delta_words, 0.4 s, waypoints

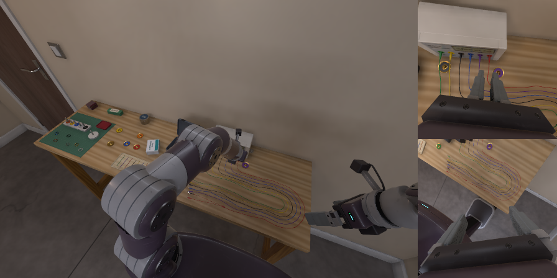R 306 487 181, -24 93 29, 93 13 35, 94. L 137 709 532, 25 83 50, 89 1 -46, 18. Base. Head 21 48. Camera 807, 0 74 67, 100 0 0

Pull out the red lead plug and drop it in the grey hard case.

R right 0 tipaway 0 L right 16 down 17 away 16 tipaway 1 ccw 5 tipright 2 B500500500
